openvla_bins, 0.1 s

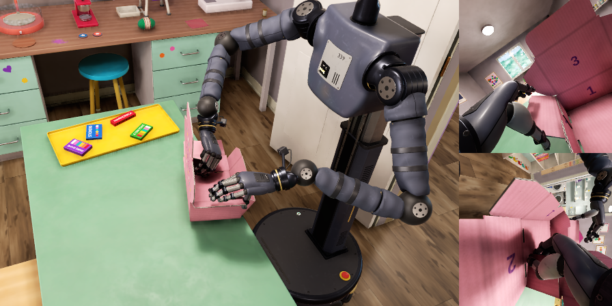R -97 63 1439, -52 84 16, 67 52 -53, 0, tips 26 48 120, 20 60 125, 4 50 120, -12 54 122, -28 56 109. L -2 126 1193, -64 63 44, 75 38 55, 96, tips 10 14 122, 21 -105 124, 4 -106 125, -13 -107 122, -28 -102 104. Base. Camera 1853, 7 -76 -64

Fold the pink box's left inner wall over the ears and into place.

128 128 128 128 128 128 0 128 128 128 128 128 128 128 128 128 128 128 128 128 128 128 132 127 130 128 126 130 247 128 128 128 128 128 128 128 128 128 128 128 128 128 128 128 128 128 128
